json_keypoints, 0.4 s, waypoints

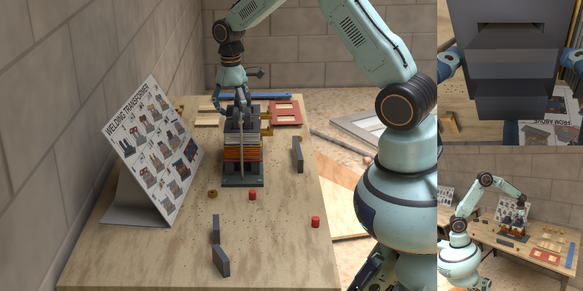R 358 -369 143, -2 1 -100, 64 77 0, 81, tips 0 -59 146, 50 31 147, -23 15 144. Base. Camera 556 1248 802, -8 -90 -43, -99 11 -4
{"arm": {"points": [360.9, -370.9, 263.2, 326.0, -407.9, 143.3, 390.7, -330.5, 143.0], "thumb": [0.0, -58.6, 146.3], "index": [50.0, 31.3, 146.9], "middle": [-23.3, 15.0, 143.6]}, "base": [0.0, 0.0, 0.000]}

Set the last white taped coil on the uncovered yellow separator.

{"arm": {"points": [361.1, -370.9, 265.1, 322.6, -410.3, 145.7, 391.8, -327.5, 144.7], "thumb": [0.0, -63.2, 146.2], "index": [54.1, 33.5, 147.0], "middle": [-26.9, 17.4, 143.7]}, "base": [0.0, 0.3, 0.000]}
